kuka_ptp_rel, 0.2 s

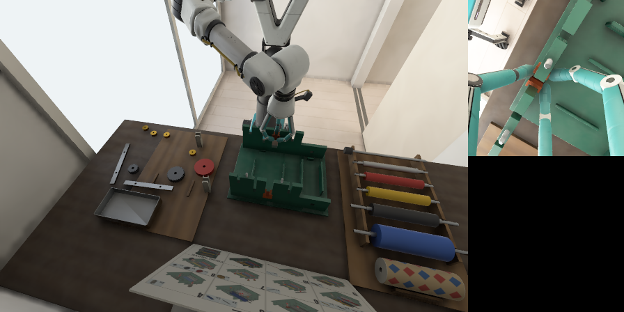R joints 101 9 -110 65 -69 81 -129, 566 64 93, -15 0 -99, 99 1 -15, 16, tips 0 -22 203, 10 4 199, -10 4 199. Torso joints 313. Base. Camera 1109 58 644, -61 -17 -77, -22 97 -4

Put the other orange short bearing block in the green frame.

PTP_REL {A1 -1.41, A2 -0.24, A3 -0.42, A4 -0.44, A5 -0.81, A6 -1.13, A7 -0.12}
GRIP(1.2)
